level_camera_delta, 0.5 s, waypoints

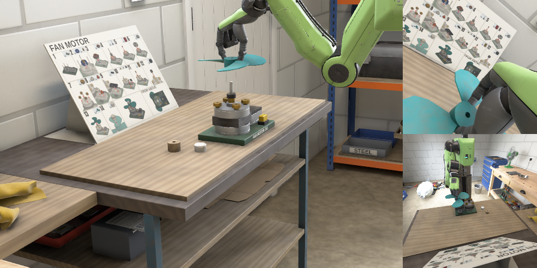R 73 283 1658, 0 100 4, -78 -3 63, 23, tips 15 21 124, 15 73 125, 6 45 63, -10 42 56. Base. Camera 491, -1 29 96, 100 4 0

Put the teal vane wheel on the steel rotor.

R492499400498455500485t502522494i503478494m500500500r500500500 B500500500
